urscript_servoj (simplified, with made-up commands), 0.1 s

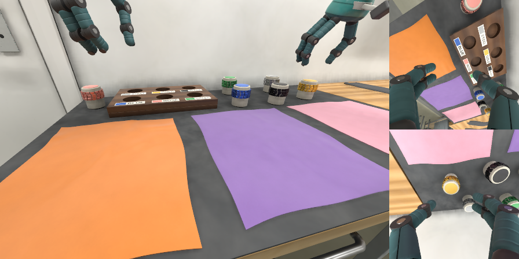R joints 52 77 -2 94 -108 97 112, 551 -463 915, 31 0 -95, 7 100 2, 69, tips 0 -44 146, 12 43 146, -12 43 146. L joints 113 49 -65 93 -82 90 40, 523 37 955, 2 -17 -99, 87 -49 10, 70, tips 0 45 145, 12 -42 147, -12 -42 147. Torso joints 393. Base. Head -14 29. Camera 185 -23 945, 85 -22 -48, -25 -97 0
right: servoj([0.9069, 1.3367, -0.0295, 1.6491, -1.8827, 1.6893, 1.9609])
right: rq_move(115)
right: set_thumb([0.000, -0.044, 0.146])
right: set_index([0.012, 0.043, 0.146])
right: set_middle([-0.012, 0.043, 0.146])
left: servoj([1.9688, 0.8626, -1.1293, 1.6214, -1.4258, 1.5774, 0.6974])
left: rq_move(114)
left: set_thumb([0.000, 0.045, 0.145])
left: set_index([0.012, -0.042, 0.147])
left: set_middle([-0.012, -0.042, 0.147])
set_torso([0.393])
set_base([0.000, 0.000, 0.0000])
set_head([-0.2506, 0.4985])

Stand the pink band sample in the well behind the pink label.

right: servoj([0.9100, 1.3332, -0.0345, 1.6464, -1.8866, 1.6873, 1.9604])
right: rq_move(114)
right: set_index([0.012, 0.043, 0.147])
right: set_middle([-0.012, 0.043, 0.147])
left: servoj([1.9499, 0.8893, -1.1298, 1.6173, -1.4421, 1.5489, 0.8001])
left: rq_move(113)
left: set_thumb([0.000, 0.044, 0.145])
left: set_index([0.012, -0.043, 0.147])
left: set_middle([-0.012, -0.043, 0.147])
set_head([-0.2530, 0.4982])
